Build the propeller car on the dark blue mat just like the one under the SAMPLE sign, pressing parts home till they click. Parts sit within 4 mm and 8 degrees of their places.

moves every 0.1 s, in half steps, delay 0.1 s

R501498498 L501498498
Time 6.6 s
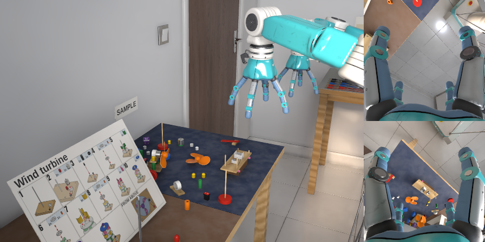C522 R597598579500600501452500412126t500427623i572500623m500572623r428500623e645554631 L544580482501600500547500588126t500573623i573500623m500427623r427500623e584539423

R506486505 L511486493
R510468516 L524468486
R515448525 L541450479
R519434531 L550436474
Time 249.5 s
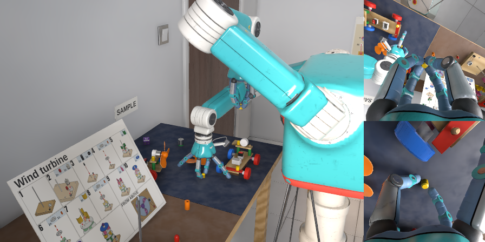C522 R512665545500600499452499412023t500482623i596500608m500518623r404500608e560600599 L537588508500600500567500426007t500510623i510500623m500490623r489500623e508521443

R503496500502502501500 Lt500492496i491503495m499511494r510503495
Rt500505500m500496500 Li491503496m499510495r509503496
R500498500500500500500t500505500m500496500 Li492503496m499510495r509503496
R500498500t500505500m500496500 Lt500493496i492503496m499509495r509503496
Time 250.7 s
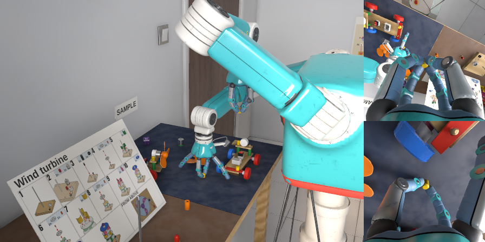C522 R512665545500600499452499412008t500490623i591500612m500512623r409500612e560599599 L536593511501600501564501423008t500511623i511500623m500489624r489500623e506524447

R506428533i494500504r506500504 L496574546506516499500i493503497m499509496r508503496
R509424552i494500504r506500504 L496574546506516499500i493503497m499509496r508503496
R510424560 L493574546506516499500i492503496m499509495r509503495
R512426564500498500500i495500503r504500502 L493574546507516498500i493503496m499509495r509503495
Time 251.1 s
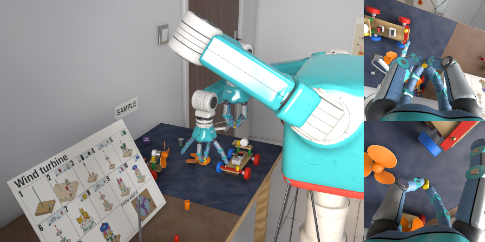C522 R513651552500600499452499413008t500490623i585500617m500512623r415500617e561592606 L535609521502600505554503416008t500511623i511500623m500489624r489500623e502533458

R520430568 L496574546507516498500i493503497m499509496r508503496e489550548
R534442569 L496574546507516501500i493503496m499509495r508503496e493546546
R551462570i498500501r502500501 L496572546507516501500i493503496m499509495r508503496
R569480564 L494572545506516499500i492503497m499509496r508503496
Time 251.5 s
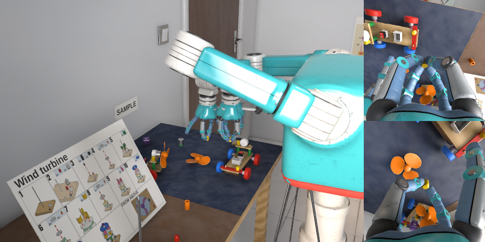C522 R518636566499600499452499412008t500490623i581500620m500512623r419500619e568584619 L534626532504600509544506410008t500511623i511500623m500489624r489500623e499544469

R583492547 L493570543506516499500i493503497m499509496r508503496
R592498524500498497500 L495562540506514499500i493503497m499509496r508503496
R596498496 L497550532506512499500i492503496m499509495r508503496
R595496479e535496526 L499532520504508501500i492503496m499509495r508503496
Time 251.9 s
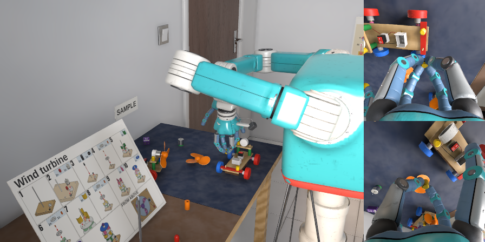C522 R534634577500600499453499412008t500490623i580500620m500512623r420500620e581583632 L533642541506599512533509406008t500511623i511500623m500489624r489500623e498556478

R594498471500500500500e526496519 L499514507i492503496m499509495r508503496
R581504473 Li493503496m499509496r508503496
R556514482 L500496500i493503496m499509496r508503496
R530516488 Li493503496m499509496r508503496
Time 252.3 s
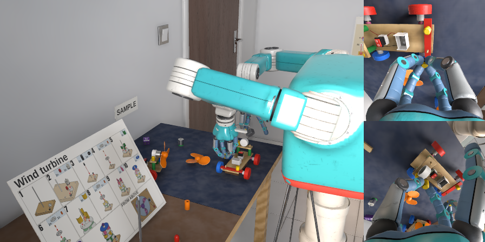C522 R554635572500600499453499412008t500490623i580500620m500512623r420500620e587583636 L532646544507599513530511405008t500511623i511500623m500489623r489500623e499561480

R512510495 Li493503496m499509495r508503496
Li493503497m499509496r508503496
Li493503497m499509496r508503496
Li493503497m499509496r508503496
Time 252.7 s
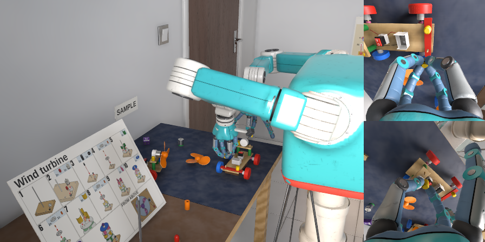C522 R558637570500600499453499412008t500490623i580500620m500512623r420500620e588585636 L532646544506599514530511405008t500511623i511500623m500490624r489500623e499560480

R500506500 L503506500i492503496m499509495r508503496
R498524499501500498500 L504522498i492503496m499509495r508503496
R498534499 L504532498501500498500i492503496m499509495r508503496
R498530499 L504528498i493503497m499509496r508503496e501514506
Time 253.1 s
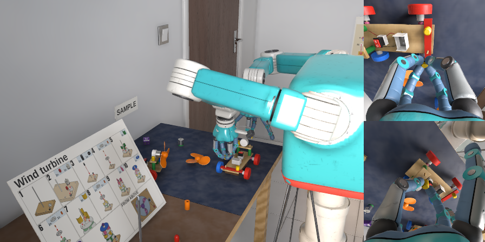C522 R557640570501600499453500412008t500490623i580500620m500512623r420500620e588587636 L532649544506599514530511405008t500511623i511500623m500490624r489500623e499562480

R500524500 L503520500i493503497m499509496r508503496
R501520498 L503518500i493503497m499509496r508503496
R501514498 L501514498i492503496m499509495r508503496
Li492503496m499509495r508503496
